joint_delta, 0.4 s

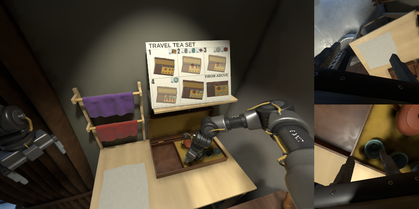R joints 82 47 -118 105 -48 -17 106, 476 -314 94, 14 10 -98, 59 -81 0, 56. L joints 127 44 -126 123 -69 17 -147, 448 317 362, 0 0 -100, 75 -66 0, 110. Torso joints 889. Base. Head -14 35. Camera 135 -22 781, 79 -20 -58, -25 -97 0

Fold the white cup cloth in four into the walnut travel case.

R512499502555478482505500 L500499500500500500500500 B500500500
